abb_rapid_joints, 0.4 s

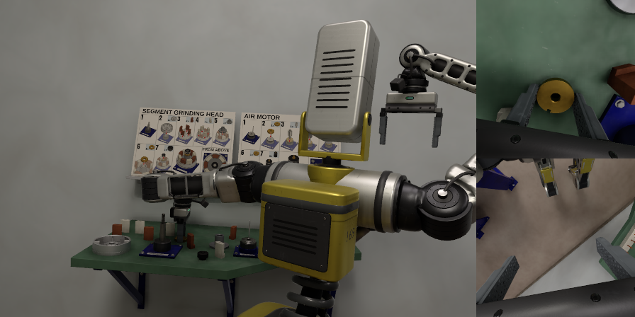R joints 139 33 -78 100 -37 115 -96, 255 -115 424, 0 0 -100, 0 100 0, 110. L joints 118 110 -120 83 -99 86 -78, 234 645 14, 0 0 -100, -81 -59 0, 49. Torso joints 393. Base. Camera -714 -283 418, 81 58 -7, 58 -81 5
T_ROB_R: MoveAbsJ [139.4,32.8,-78.1,99.7,-37.5,114.9,-95.9], vmax, fine, tool0;
T_ROB_R: g_MoveTo 110.0;
T_ROB_L: MoveAbsJ [118.1,109.6,-120.1,82.6,-98.9,85.5,-78.1], vmax, fine, tool0;
T_ROB_L: g_MoveTo 49.3;
Set_torso [392.7];
Set_base [0.0,0.0,0.0];

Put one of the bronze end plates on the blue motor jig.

T_ROB_R: MoveAbsJ [139.5,32.8,-78.1,99.6,-37.4,115.1,-95.9], vmax, fine, tool0;
T_ROB_L: MoveAbsJ [119.1,110.4,-110.7,87.7,-100.3,96.3,-79.5], vmax, fine, tool0;
T_ROB_L: g_MoveTo 39.3;
Set_torso [391.9];
Set_base [-0.2,0.1,0.0];
